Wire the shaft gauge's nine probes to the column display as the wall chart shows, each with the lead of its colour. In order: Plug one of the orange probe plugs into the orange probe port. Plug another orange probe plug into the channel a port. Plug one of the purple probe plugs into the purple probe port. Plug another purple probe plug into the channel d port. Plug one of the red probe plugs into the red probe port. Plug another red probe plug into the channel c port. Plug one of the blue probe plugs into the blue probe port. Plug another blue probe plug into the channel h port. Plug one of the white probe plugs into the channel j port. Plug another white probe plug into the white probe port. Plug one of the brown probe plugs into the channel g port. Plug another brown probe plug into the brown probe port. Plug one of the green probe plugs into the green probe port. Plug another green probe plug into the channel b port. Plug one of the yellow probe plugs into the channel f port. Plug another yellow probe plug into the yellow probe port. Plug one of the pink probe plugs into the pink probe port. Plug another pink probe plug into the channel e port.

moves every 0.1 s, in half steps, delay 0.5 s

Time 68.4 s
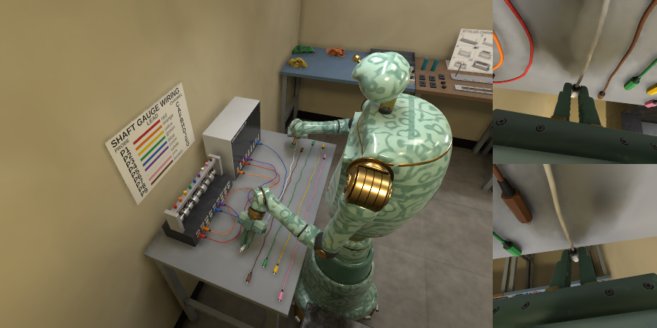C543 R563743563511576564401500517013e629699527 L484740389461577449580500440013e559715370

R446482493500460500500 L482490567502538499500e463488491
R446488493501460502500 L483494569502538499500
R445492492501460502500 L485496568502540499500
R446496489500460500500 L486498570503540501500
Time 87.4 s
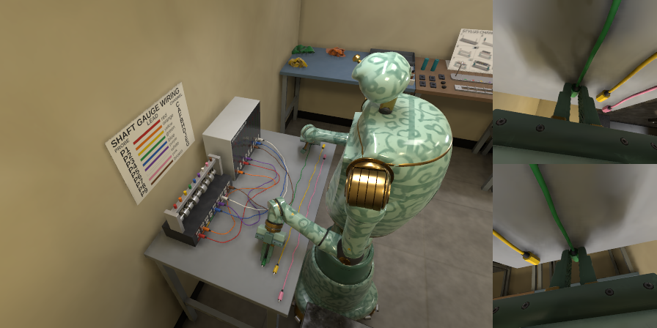C543 R582748554523577560406500535013e640709506 L504748376472577442590500456013e578716365

R401476459500460500500 L449468535502538499500e444490474
R404484451499460503500 L448470538501540502500
R404490443499460503500e454492516 L449476540501540502500
R409494439498460501500e453490515 L449480544502540499500
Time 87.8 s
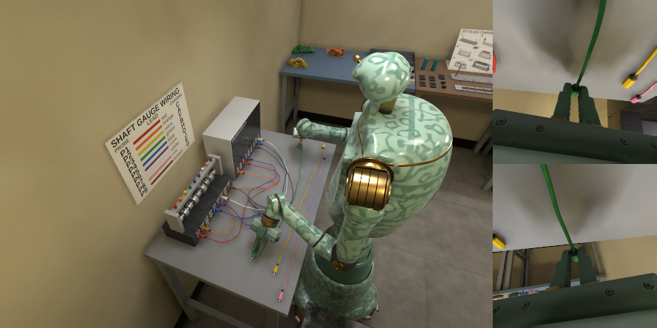C543 R565738554506577564400500510013e633707513 L495740380458576451576500435013e571716359

R413498434498460501500 L451484548502540499500
R414504431498458501500 L452488550502538499500
R415506426498458501500 L456494552502538499500
R419508424499460503500e453490501 L455498555502540499500
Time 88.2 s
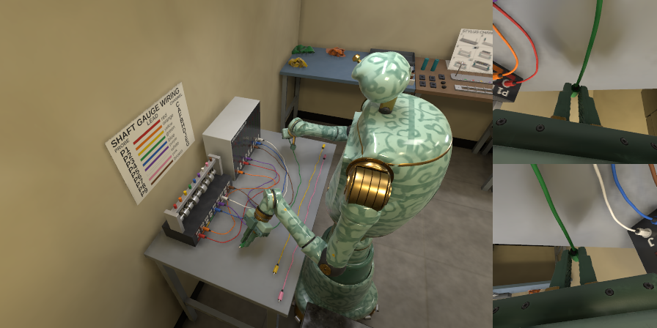C543 R545732546488576563402500481013e622706516 L484734388446576464554499416013e559713354

R422512422499460503500e454488500 L459504557503542501500
R424514421498460501500e452488497 L461508558503540501500
R427516417498458501500e452488492 L467514560502540499500
R429516418498458501500e454488491 L470518558502540499500
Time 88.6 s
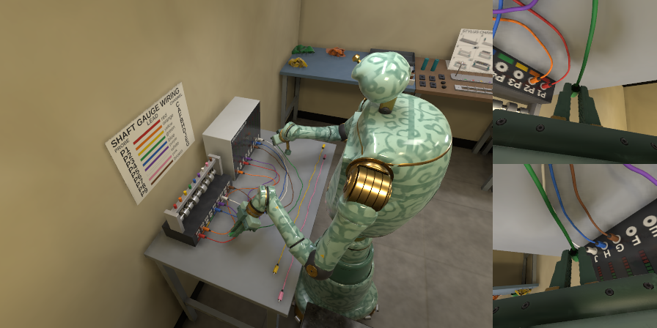C543 R527732533471577557411501454013e612704518 L474730398438576481529499404013e548709350

R437516423498460501500e459488493 L475518553501540502500
R446514432498460501500e464486497 L481518547503540501500
R460510444498466501500e476488502 L488516536502534499500
R474506462498474501500 L494512526502526499500
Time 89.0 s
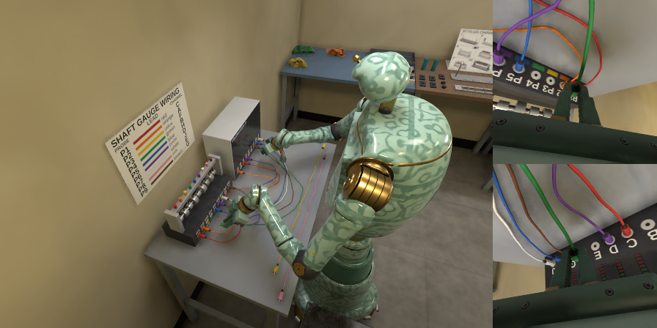C543 R510734518456577547427500431013e602702517 L465731409435576499501500400013e537704348

R487504480500484500500 L499506514500514500500
R496502493
hold
L500500500
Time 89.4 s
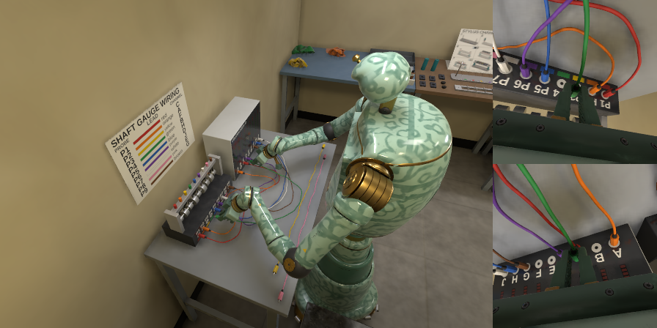C543 R497738502445577532450500413013e593700516 L459734420437576517473499404013e530699348

R500502500 L498502501
R493514504 L494518501
R486526508 L490532503500502500500
R485524506 L489528504
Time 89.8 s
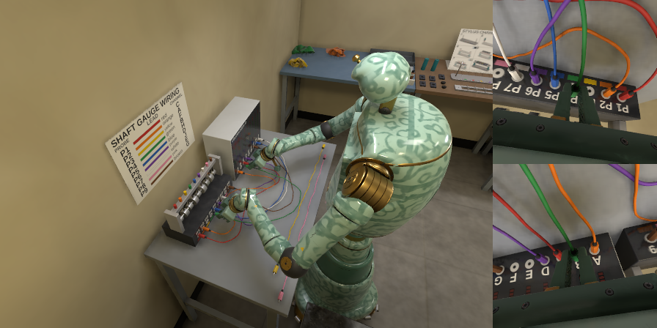C543 R493739497441577525461500408013e591698516 L458736424440576525461499408013e528697347

R489514504 L490514506
R485504506 L488504507
R480500509 L483498507
R472498511 L475498509
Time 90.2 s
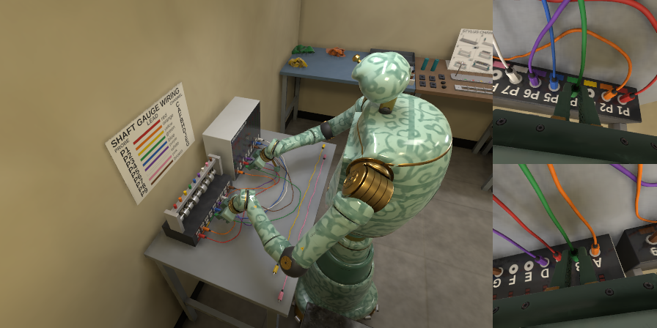C543 R492741498441577525461501408013e590698516 L457739424440576525462500408013e528697348

R472498511 L470498512
R477500508 L475502512
R481500506 L482502508
hold
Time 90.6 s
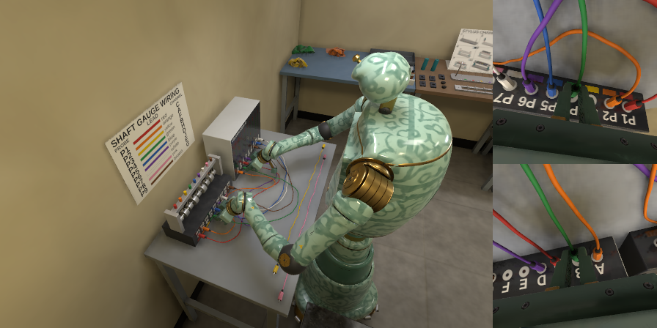C543 R489743499441577525461501408013e588698515 L455742426440576525461500408013e527698350

hold
R497498499 L495500503
R505498497 L503500498
L505498497
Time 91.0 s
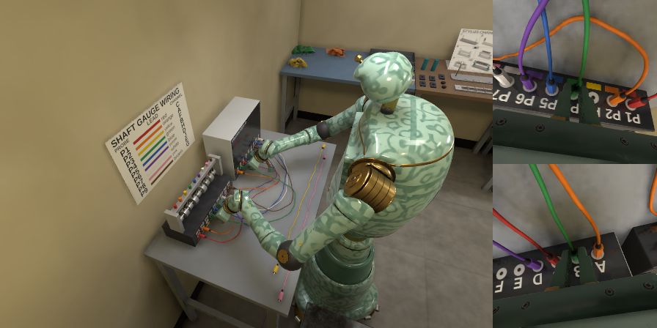C543 R486743501442577525461501408013e585696513 L452741426441577524461499408013e525697353

R505498497
hold
hold
R505498497498500501514 L503498498500500500514
R505498497498500501510 L503498498500500500510
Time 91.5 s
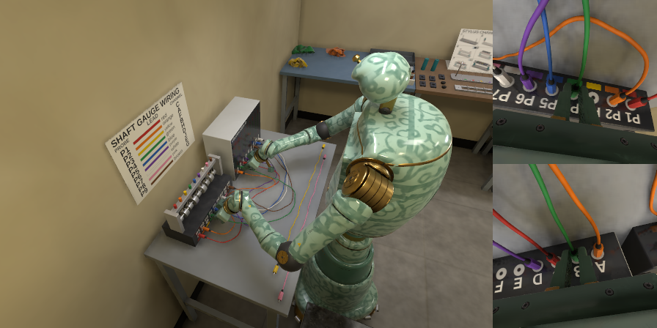C543 R486743501442577525461501408013e586697514 L452741426441577525461499408013e526697352

R503498498500500500500
hold
R503490498 L503492498
R513474495e507496512 L513476495e498494485
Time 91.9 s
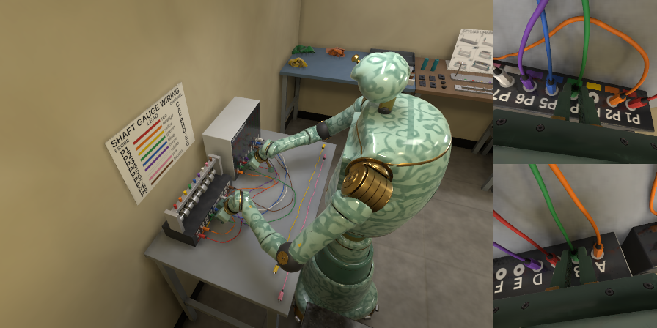C543 R486743501441577525461500408013e586697514 L452741426440576525461500408013e526697352

R532462496500508500500 L525462488500492500500e505498484
R551460501500522500500 L533462482500478500500e517510493
R573466512500534500500 L541468470500466500500e529522498
R587472525500540500500 L548472459500462500500
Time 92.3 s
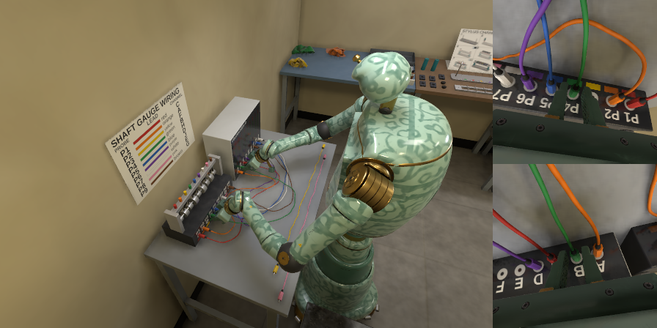C543 R487743500441577525461500408023e586697514 L453741426440576525461500408023e526697351

R595480532500540500500 L554478454500462500500
R598486537502540499500 L554482449500464500500
R600492540501540497500 L556488448498464501500
R599496541501540497500e564524480 L555492447498462501500
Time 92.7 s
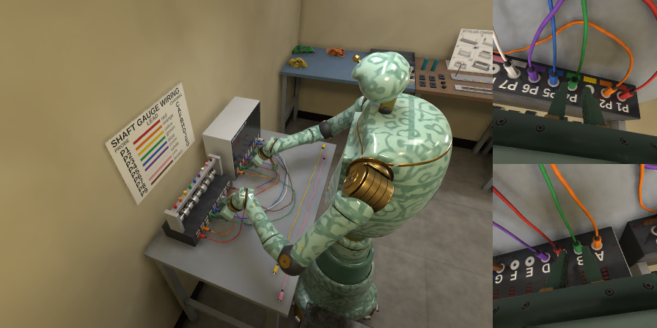C543 R493737500443577528455500411023e590698515 L457735424439576521467500406023e527698349

R599498543502540499500e564522480 L555496447498462501500
R599500543502540499500e564520476 L554498445499462498500e559528511
R599502543502540499500e566518470 L556500444499462498500e562526513
R599502543502540499500e566514470 L556500444498462501500e566522516
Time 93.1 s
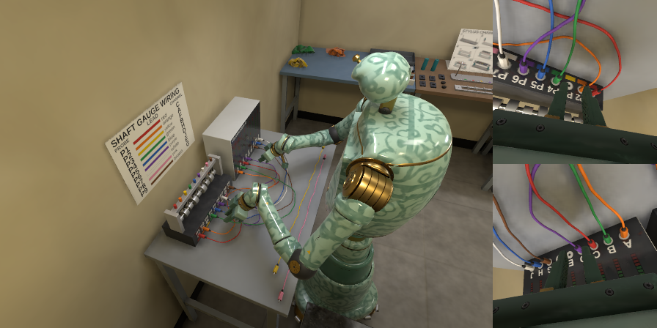C543 R511732505452577542433499426023e602705513 L468730415436576506492501400023e536703348

R599504543501540497500e563510469 L556502444498462501500e569522517
R599506543501540497500e561508470 L556504444497462499500e569518517
R598506544502540499500 L554508445497462499500
R598508544502540499500 L554508445498462501500
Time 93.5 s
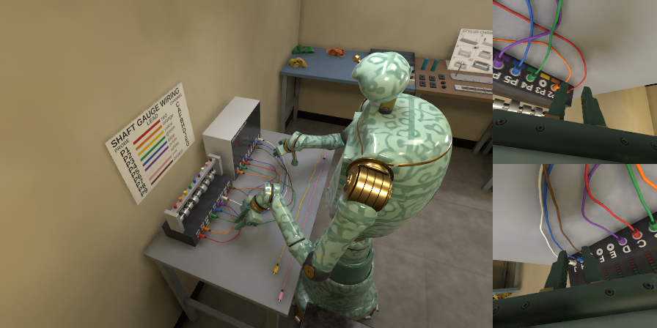C543 R534731514467577555414499449023e619710508 L480729402437577487521501402023e551710349

R598510544502540499500 L556510444500462500500
R599512543501538497500e556494478 L556512444499462498500e564504512
R597512542501538497500e555490483 L554516445497462499500e558500509
R597516542502540499500e552488482 L554518445498462501500e558498509
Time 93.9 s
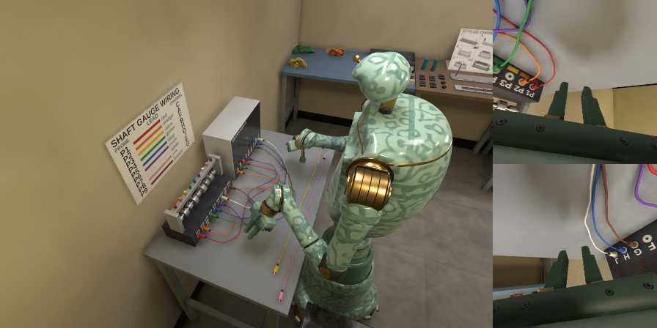C543 R551732522481577561404499471023e629712504 L490730392442577473543501410023e562713351

R595520543502540499500e549488482 L553522448498464501500e557496507
R594524542500538500500e546488484 L551526449500464500500e552494508
R579528536500536500500e530492483 L543530458499464498500e539496513
R557532523501534497500e507502480 L528530473499468498500
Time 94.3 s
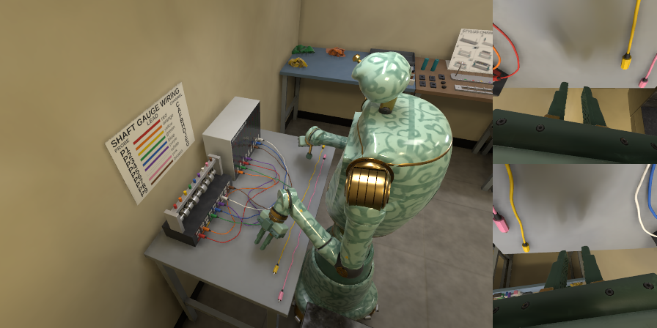C543 R571734531498577564400499498023e642711498 L501732381451577459565500424023e576715354

R532526512501526497500 L514522488500476500500
L504510495
R503502501500504500500
hold
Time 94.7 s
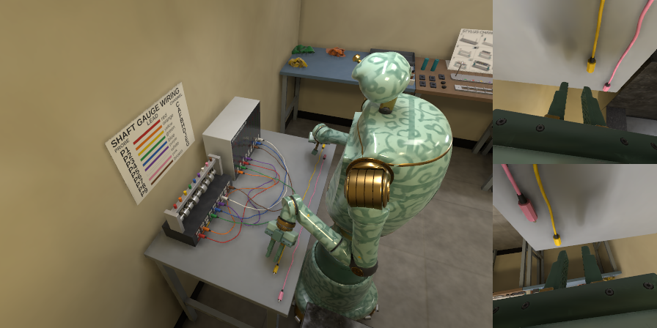C543 R590738540515577562403499525023e652708496 L512737370463577447582501443023e587714355

L500500500
hold
hold
L498500501
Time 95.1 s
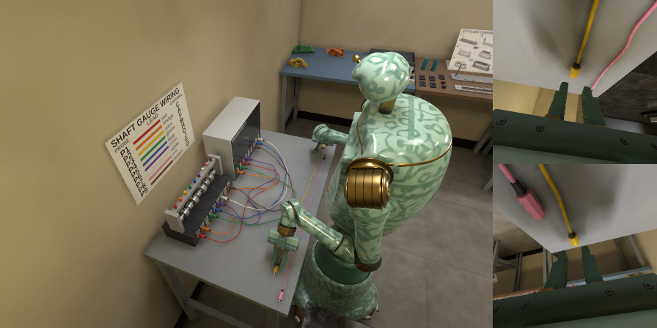C543 R598743543527577558409500541023e653709492 L516741366473577442591500458023e590714358

hold
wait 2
R502516503 L498516508500498500500
R502532508500498500500 L497532515
R501536506 L499536514
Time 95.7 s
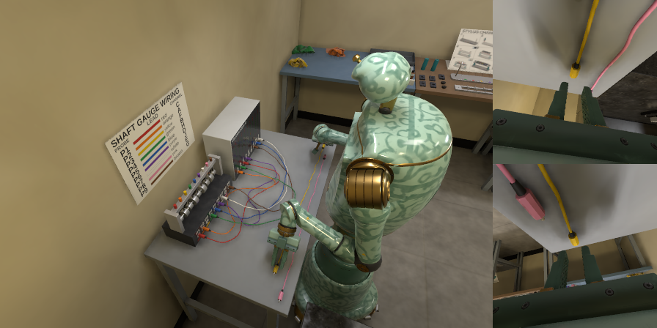C543 R598743543527577558409500542023e652709492 L516741366473577442591500458023e590714358

R499530503 L501530506
R500522500 L502520499500500500500
R500514500e505494513 L501512497
Re506494510
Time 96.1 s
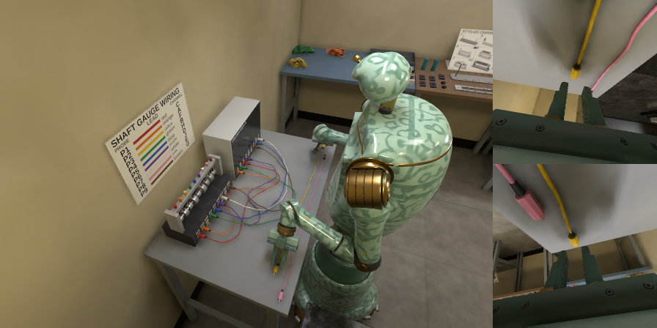C543 R598744544527577558409500542023e653709493 L516743367473577442591500458023e590714359

R500508500
hold
R500508500498500501477 L499502503500500500477
hold
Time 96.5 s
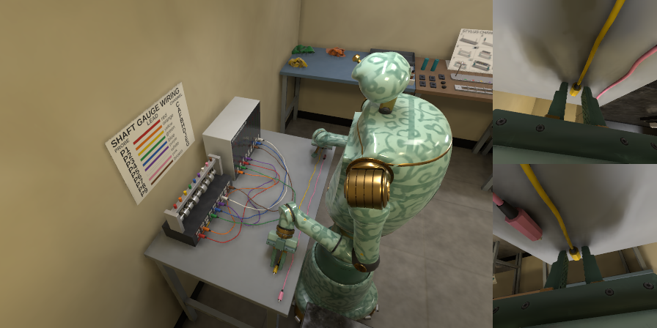C543 R598750545527577558409500541023e654708495 L515749369474577441591500459023e589714358

R497508502499500503500
L501502502499500498500
hold
hold
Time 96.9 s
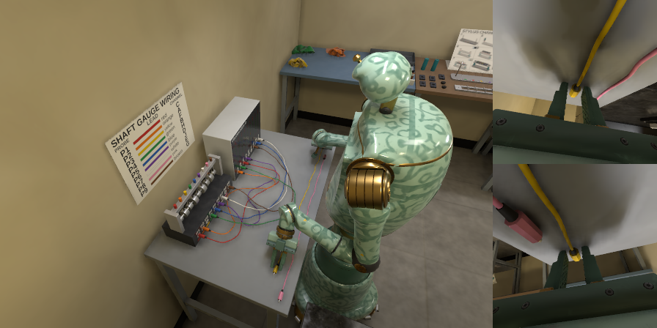C543 R598750545527576559409500541022e654707496 L515749368473577441591500459023e589714358

R483498507499494503500 L490494506502506499500
R468488513499486503500 L476486511501514497500
R452472520500474500500 L461474517500524500500
R440460520500464500500 L454466521500534500500e459500468
R428456519501460502500 L447462525500538500500e448500465
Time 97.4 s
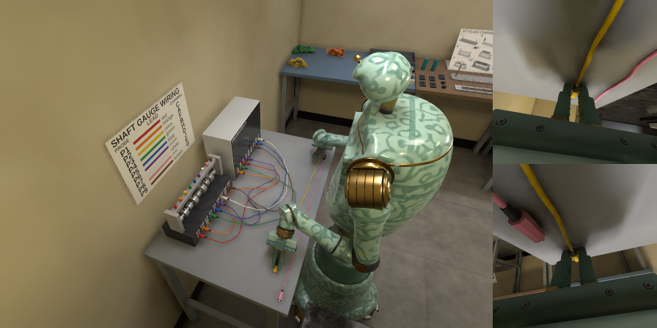C543 R598750544527576559409501541013e654707496 L515749369473576441591500459013e589714358

R421456519501460502500e475484562 L442464528500538500500
R414460518500460500500e468484561 L438466532500538500500
R411464513498458501500e464484559 L439466534502540499500
R412468506500458500500e463484553 L439468534502540499500
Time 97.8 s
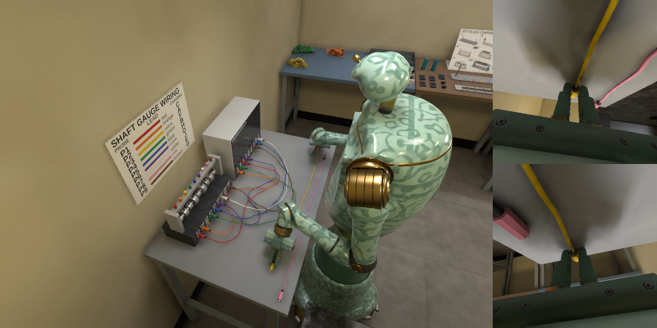C543 R591747547519577562404501529013e652706503 L510746371467577445585500448013e583714355

R410470502501460502500e461482549 L440472536501538502500
R408474499501460502500e457480547 L439476538501538502500
R407480492498458501500 L439480543502540499500
R406486488498458501500 L437482544502540499500
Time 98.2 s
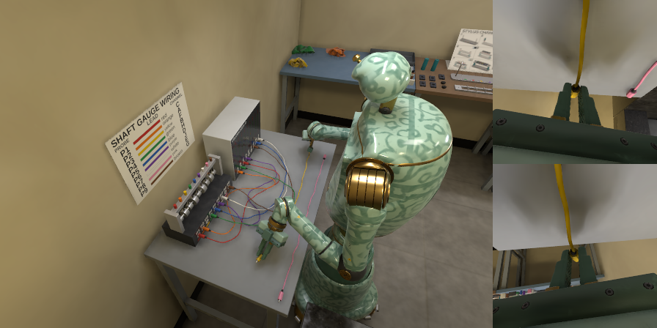C543 R576739551503576565400500504013e647704512 L499739376454576454570499429013e574714351

R406490484499458503500 L438486546502540499500
R408496478501460502500 L441492546503540501500
R409500473501460502500 L442496548503540501500e436466480
R409504468499458503500 L444500552502538499500e438466487
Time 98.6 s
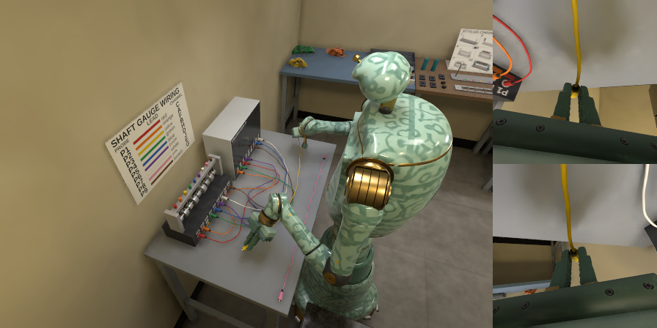C543 R558733551484576563403500475013e638701522 L487733384443576469548500412013e561711345

R412508464498458501500 L445506553500538500500
R415514458498458501500 L449512556500540500500
R419516453499458503500 L453516556503540501500
R428516453501458502500 L462518551504540500500
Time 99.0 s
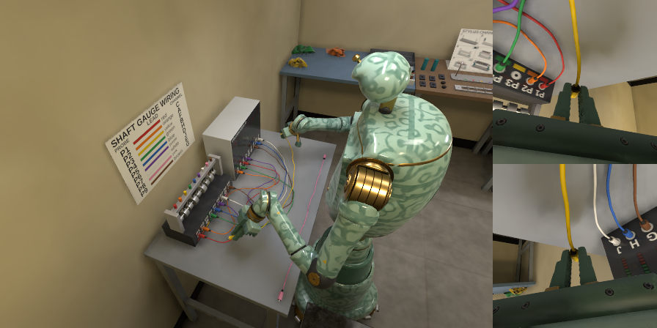C543 R539731548467576556414501448013e628698528 L474730394437576486521499402013e547706342

R439516456500460500500 L471520546502540499500
R457514464498466501500 L479518537502534499500
R472510474498474501500 L487514526503526501500
R487506484498484501500 L496508514501514502500
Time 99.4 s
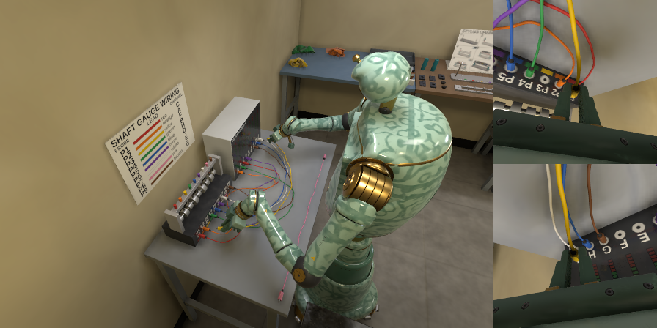C543 R520733541452576544433500426013e618697530 L463731405436577503494499400013e535700341

L500502504500506500500
hold
hold
hold
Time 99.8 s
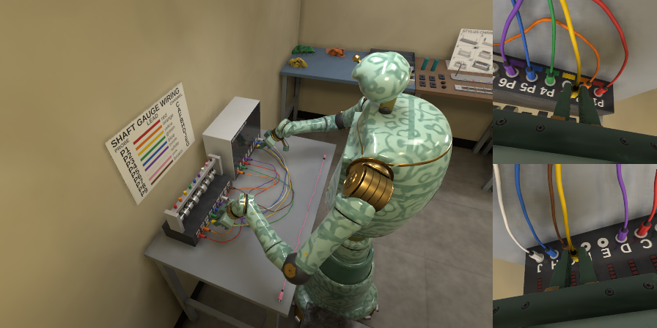C543 R508737533442576529455500410013e611695530 L456735414439577521467499405013e529696342

hold
hold
L504500500
hold
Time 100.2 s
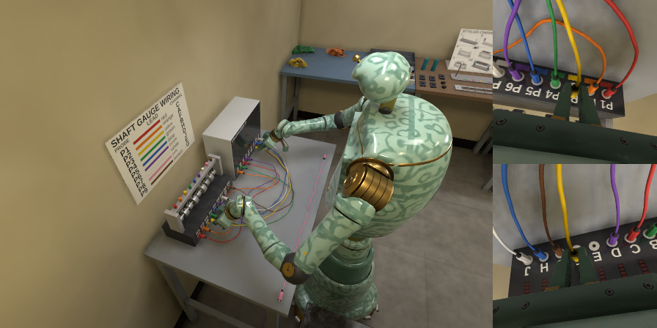C543 R506738531440576524462500408013e611695531 L455736416440576525461500408013e528695341

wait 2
R494522501 L494516501
R490540503 L488532502
R490536503501500502500 L488530502
R490516503 L490514503
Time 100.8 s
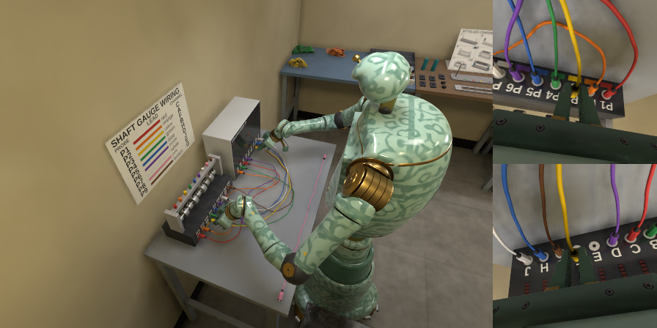C543 R506738531440576524462500408013e611695531 L455736416440576525461500408013e528695341

R489504504 L489502504
R483498507e480492502 L482500508
R475498509e473492501 L475500512
R472500511 L472500511
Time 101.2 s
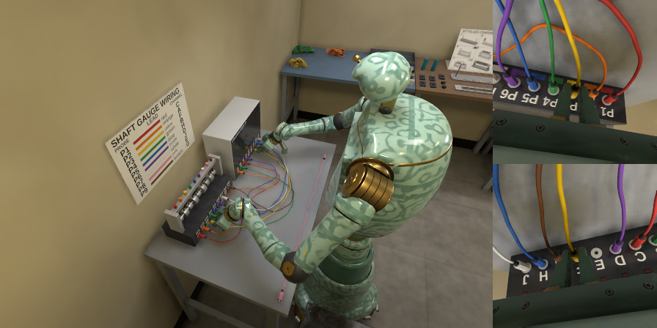C543 R505743532440576524462499408013e610696529 L453740416441577525461500408013e528696343

R475500509500500500500 L475500509
hold
hold
R497500502 L497500502
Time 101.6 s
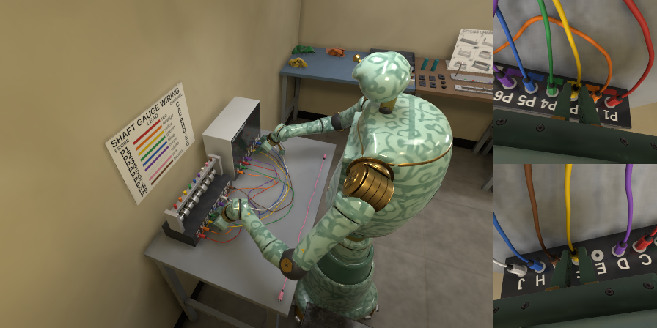C543 R502744533440576525462500408013e607696528 L451741418441576525461500408013e527696345

R503498498 L503500498
R505498497 L505498497
hold
hold
